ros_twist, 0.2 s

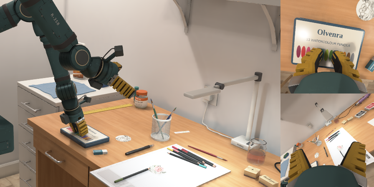R 441 -414 352, 89 -9 -44, -27 -89 -36, 87. L 527 -39 36, 35 0 -94, 0 -100 0, 25. Camera -314 -1298 672, 65 70 -29, 75 -66 7

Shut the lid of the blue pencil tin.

right_twist: {linear: {x: 0.003, y: 0.017, z: -0.010}, angular: {x: -0.11, y: -0.09, z: 0.40}}
right_gripper: {position: 0.047}
left_twist: {linear: {x: 0.025, y: -0.077, z: 0.108}, angular: {x: 0.00, y: 0.00, z: 0.00}}
left_gripper: {position: 0.024}
